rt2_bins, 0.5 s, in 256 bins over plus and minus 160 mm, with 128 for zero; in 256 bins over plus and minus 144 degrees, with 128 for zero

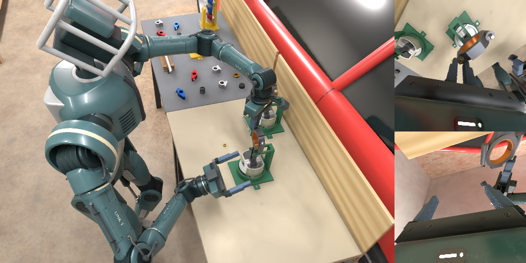R 487 -70 236, 88 30 37, -33 94 2, 110. L 532 117 257, -1 -1 -100, -59 -81 1, 13. Base. Camera 392 -715 1170, -5 65 -76, 100 9 0

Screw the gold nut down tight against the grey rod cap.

0 128 128 128 128 128 128 0 131 130 128 128 127 73 236 128 128 128
